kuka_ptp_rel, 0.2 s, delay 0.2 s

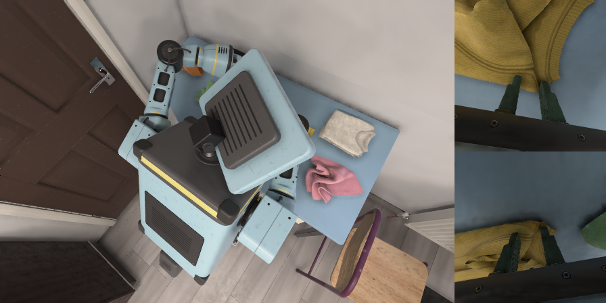R joints 121 -13 -92 93 67 -97 104, 421 146 842, 38 -5 -93, 0 100 -5, 31. L joints 142 28 -118 93 108 -68 57, 555 142 842, 1 -5 -100, 0 100 -5, 28. Torso joints 322. Base. Camera 7 -230 1746, 25 30 -92, 58 -81 -10

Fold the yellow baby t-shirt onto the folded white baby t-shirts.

R: PTP_REL {A1 -0.19, A2 -0.06, A3 -0.19, A4 -0.31, A5 -0.20, A6 0.22, A7 -0.16}
L: PTP_REL {A1 -0.23, A2 -0.03, A3 -0.07, A4 -0.04, A5 -0.17, A6 0.18, A7 0.03}
L: GRIP(30.4)
